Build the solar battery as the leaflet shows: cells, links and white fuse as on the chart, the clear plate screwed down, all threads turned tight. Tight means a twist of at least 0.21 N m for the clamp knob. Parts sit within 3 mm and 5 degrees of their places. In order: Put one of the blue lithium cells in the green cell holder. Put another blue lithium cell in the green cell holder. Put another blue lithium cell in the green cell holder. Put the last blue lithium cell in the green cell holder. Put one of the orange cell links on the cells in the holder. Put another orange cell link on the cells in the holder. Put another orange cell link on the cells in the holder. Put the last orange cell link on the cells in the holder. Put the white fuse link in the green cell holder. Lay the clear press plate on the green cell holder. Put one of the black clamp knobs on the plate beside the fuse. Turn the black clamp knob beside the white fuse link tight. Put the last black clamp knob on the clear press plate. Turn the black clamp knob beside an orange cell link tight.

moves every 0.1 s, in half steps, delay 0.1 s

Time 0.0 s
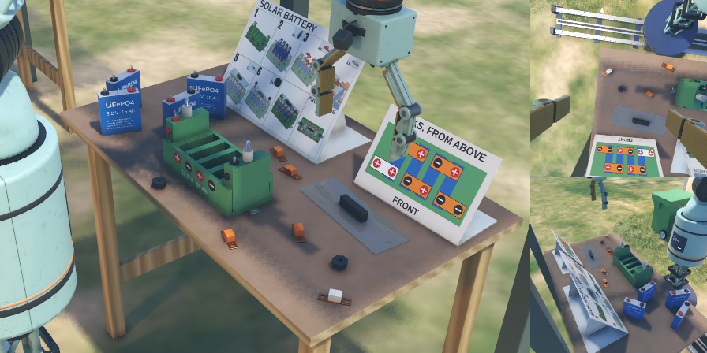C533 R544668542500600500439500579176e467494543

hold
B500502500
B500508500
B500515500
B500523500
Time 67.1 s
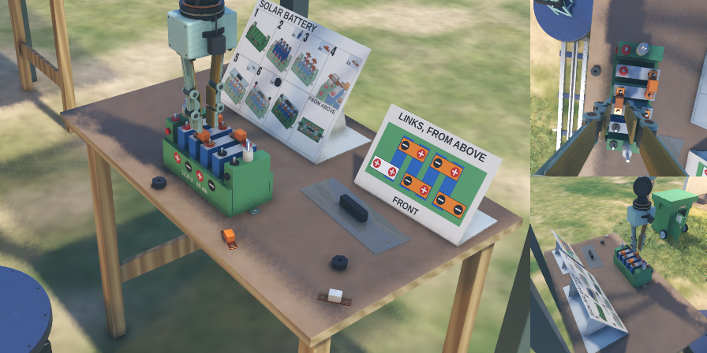C533 R471699612501600499580500560032e414513624

R522488438499510502500
R528506421500510500500
R530514409500510500500
R534518404500510500500
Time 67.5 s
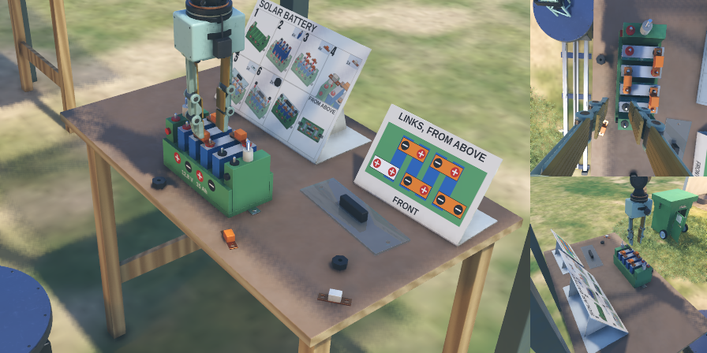C533 R476697598500600500585500553044e412513617

R532522407498512499500
R530530409496512499500
R526544418496510499500
R522564436497510497500
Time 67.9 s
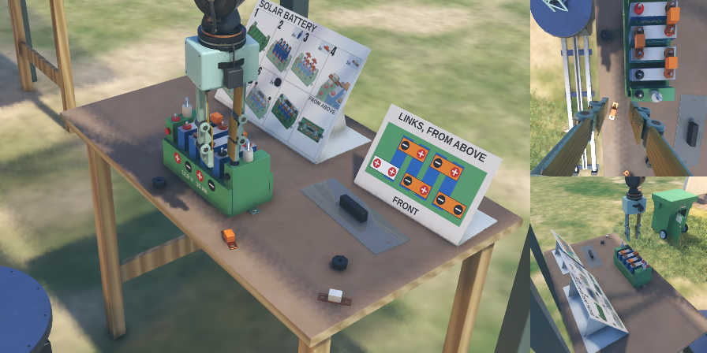C533 R482702578499600501589501546044e417521603

R516582455497512497500
R511592468497512497500
R507590479497510497500
R505578485495508496500
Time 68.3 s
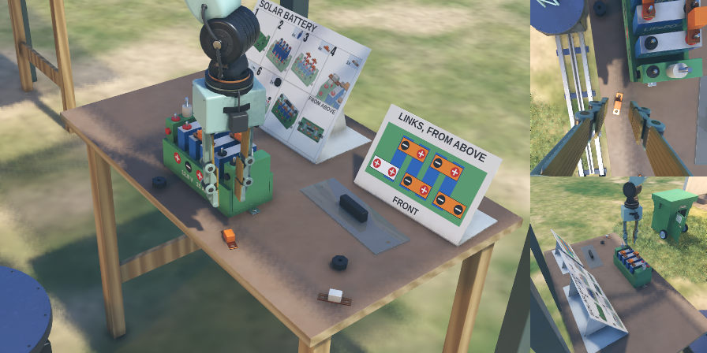C533 R485720568498600501592501538044e425535593

R504558489495506496500
R503538492497504497500
R499520497
R500508500
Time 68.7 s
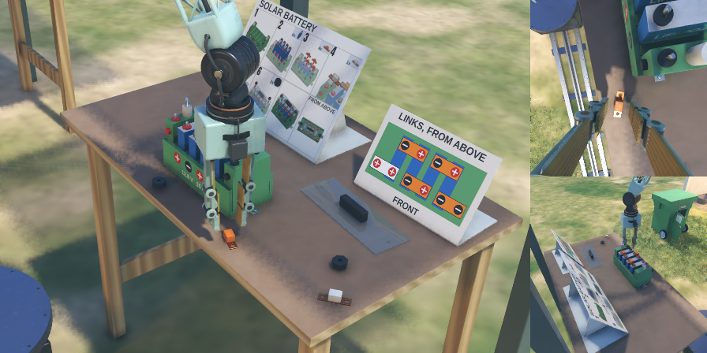C533 R486731566499600500594501535044e431545590

hold
hold
hold
R500506500
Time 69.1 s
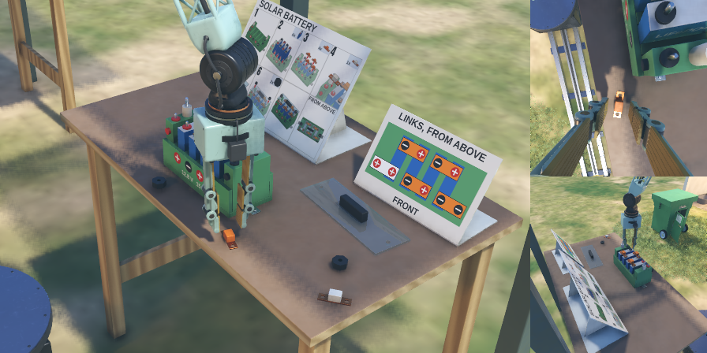C533 R486732566500600499594500535044e431545590

R500514500
R502524501
R502528501
R500526500
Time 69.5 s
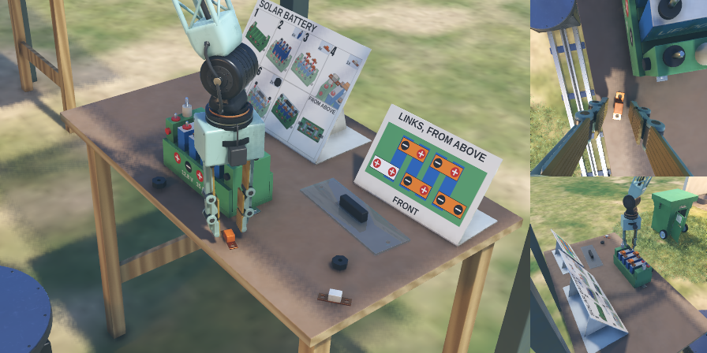C533 R486735566500600499594501535044e432548589

R500518500500500500460
R500508500500500500460
R500504500500500500460
hold
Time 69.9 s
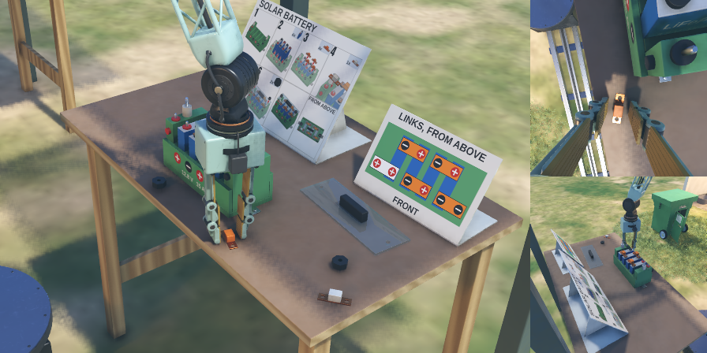C533 R486739566499600499594501535038e434551589

R500500500500500500468
hold
hold
hold
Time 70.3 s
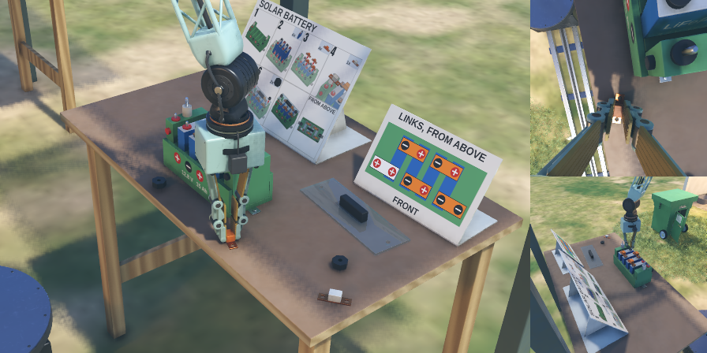C533 R486739566499600499594501535016e434551589

hold
R500488500
R499470502
R499442510500494500500
R499420516500490500500
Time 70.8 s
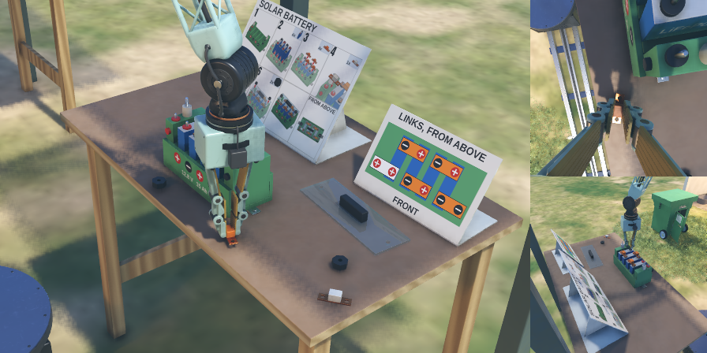C533 R486735566500600499594500535016e433549589

R497404522499486502500
R498400525501486503500
R497402533501486503500
R496408541501486503500
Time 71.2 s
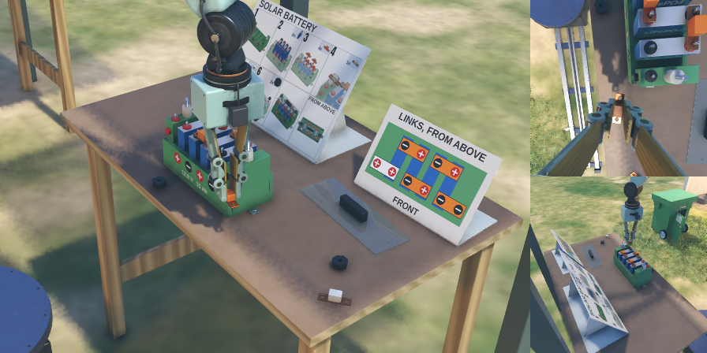C533 R486714571501600498590500544016e425533596

R496424560501486503500
R494442578502486505500
R494462585501486504500
R494476578501488503500
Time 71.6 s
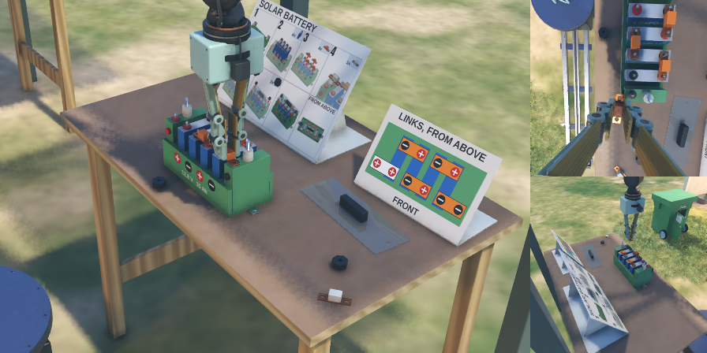C533 R485698585501600498584501554016e417520606

R494502559504490501500
R498524537504490501500
R500532517
R500526506502496501500
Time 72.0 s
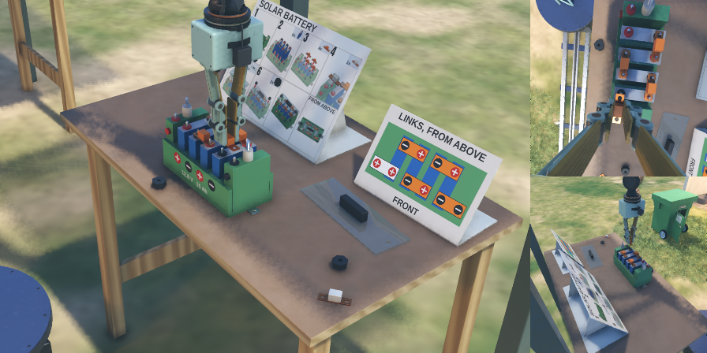C533 R484700596500600498580501560016e417518615

R499514502
hold
hold
hold
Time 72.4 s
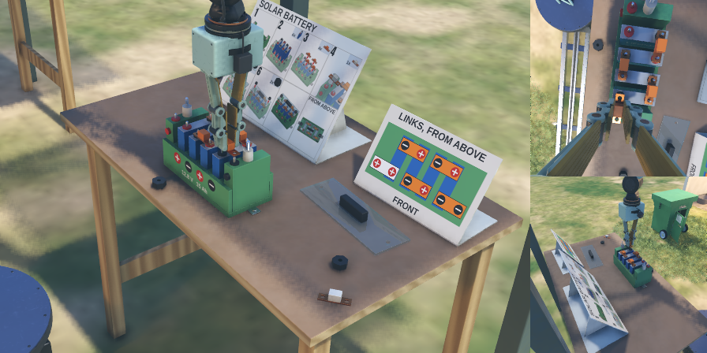C533 R484703597500600499579501561016e420521614

R500506500
R500512500
R503518499
R500518500
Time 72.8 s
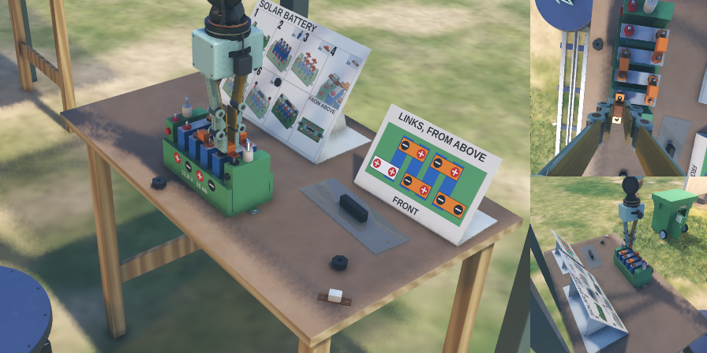C533 R484704597500600499579501561016e420521614

R500518500
R500518500
hold
R500506500
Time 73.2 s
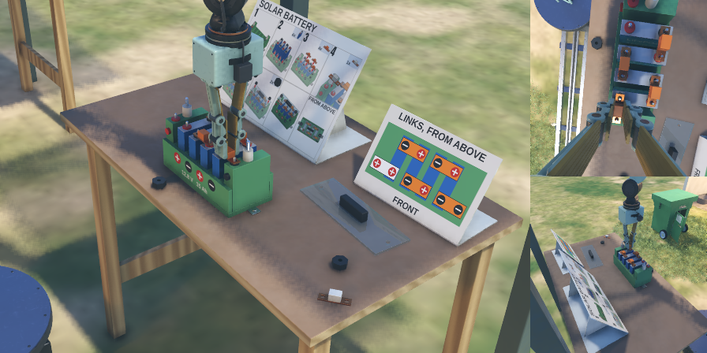C533 R484708597500600499579501561016e422524613

hold
hold
R500506500500500500510
hold
hold
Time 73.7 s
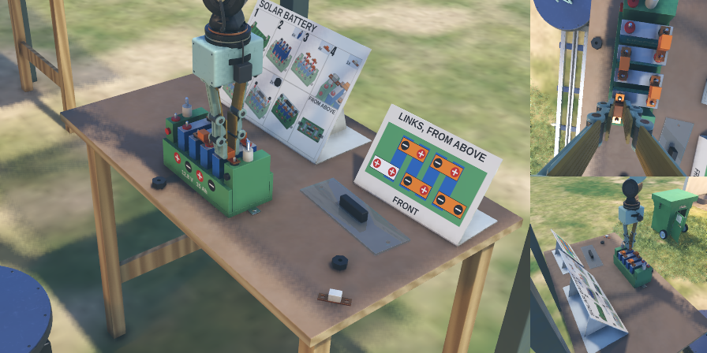C533 R484708597500600499579501561021e422524613

hold
R500490500
R500480500
R501460498500498500517
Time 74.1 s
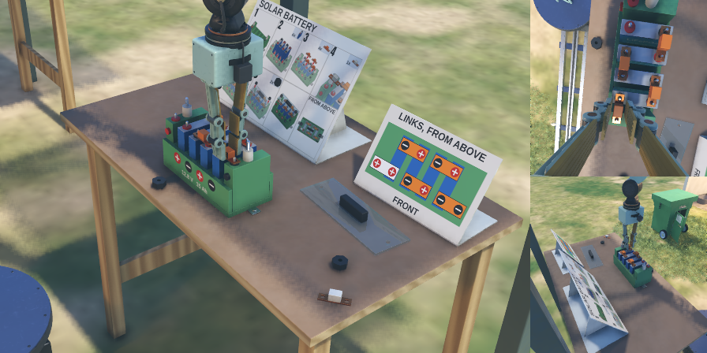C533 R484707597500600499579501561027e422524613

R503436497
R508430490500494500500
R515440480500488500500
R528466463501486503500
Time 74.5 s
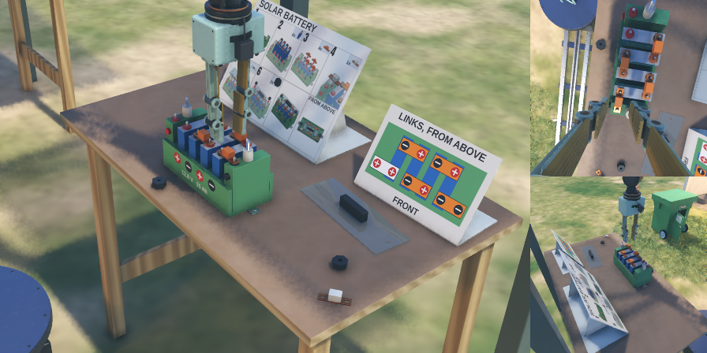C533 R485694595501600499577500564044e416517614

R543494445501484503500
R554518430500482500500
R559532423500482500500
R559540423498482499500
